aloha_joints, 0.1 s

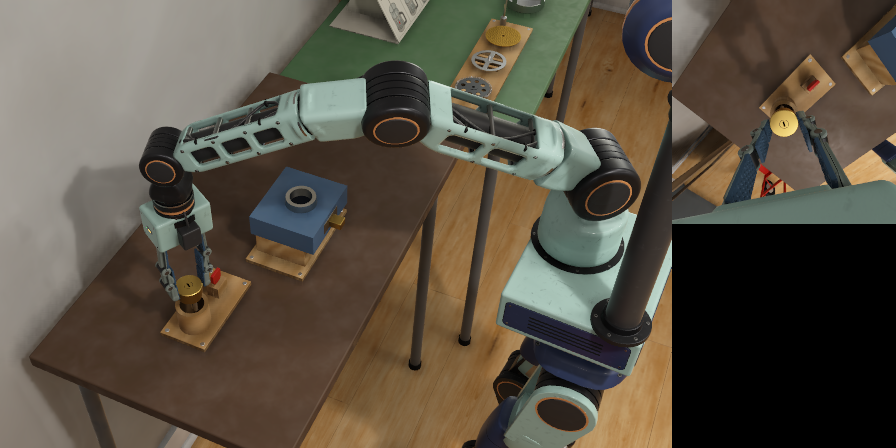R joints -39 56 -19 62 17 64 48, 592 317 123, 1 0 -100, -45 -89 0, 46. Torso joints 435. Base. Camera -105 1085 1299, 33 -61 -72, -88 -47 0
[-0.678, 0.977, -0.323, 1.078, 0.291, 1.119, 0.832, 0.33, 0.435, 0.000, 0.000, 0.000]

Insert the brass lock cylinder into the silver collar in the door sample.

[-0.675, 0.900, -0.350, 1.137, 0.293, 1.148, 0.889, 0.25, 0.435, 0.000, 0.000, 0.000]
